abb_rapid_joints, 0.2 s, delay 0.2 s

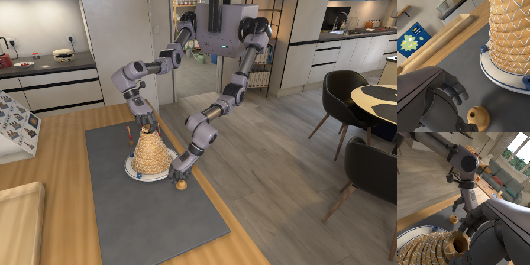R joints 61 -20 39 26 -87 -65, 644 40 1071, -3 2 -100, 11 99 1, 45, tips 15 16 125, 23 76 126, 5 75 125, -12 43 56, -28 40 51. L joints 37 3 54 21 -59 -33, 667 247 911, 0 0 -100, -90 44 0, 42, tips 15 -18 125, 23 -76 125, 5 -75 125, -11 -40 66, -27 -38 60. Torso joints 663. Base. Camera 1201 751 1583, -67 -52 -53, -62 79 1
T_ROB_R: MoveAbsJ [60.6,-19.5,38.5,25.8,-87.1,-65.4], vmax, fine, tool0;
T_ROB_R: g_MoveTo 44.5;
T_ROB_R: Set_thumb [15.4,15.8,124.5];
T_ROB_R: Set_index [23.1,75.7,125.6];
T_ROB_R: Set_middle [5.0,74.8,125.2];
T_ROB_R: Set_ring [-11.8,42.8,55.6];
T_ROB_R: Set_little [-27.7,39.9,50.8];
T_ROB_L: MoveAbsJ [37.1,2.5,54.1,21.2,-58.9,-33.0], vmax, fine, tool0;
T_ROB_L: g_MoveTo 42.1;
T_ROB_L: Set_thumb [15.2,-18.3,124.9];
T_ROB_L: Set_index [23.1,-75.6,125.1];
T_ROB_L: Set_middle [5.0,-75.2,125.2];
T_ROB_L: Set_ring [-11.3,-40.0,66.4];
T_ROB_L: Set_little [-27.0,-37.6,60.0];
Set_torso [663.2];
Set_base [0.0,0.0,0.0];

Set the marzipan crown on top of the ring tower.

T_ROB_R: MoveAbsJ [61.1,-19.3,36.1,26.1,-85.4,-66.2], vmax, fine, tool0;
T_ROB_R: g_MoveTo 29.8;
T_ROB_R: Set_thumb [16.6,28.5,122.6];
T_ROB_R: Set_index [22.2,69.7,124.9];
T_ROB_R: Set_middle [5.0,69.5,124.4];
T_ROB_R: Set_ring [-11.7,42.8,55.5];
T_ROB_R: Set_little [-27.5,40.0,50.7];
T_ROB_L: MoveAbsJ [38.4,2.4,47.1,22.4,-53.6,-35.4], vmax, fine, tool0;
T_ROB_L: g_MoveTo 42.2;
T_ROB_L: Set_index [23.0,-75.7,125.0];
T_ROB_L: Set_middle [5.0,-75.3,125.0];
T_ROB_L: Set_ring [-11.3,-39.3,65.9];
T_ROB_L: Set_little [-27.0,-37.6,60.2];
Set_base [0.1,0.0,0.0];
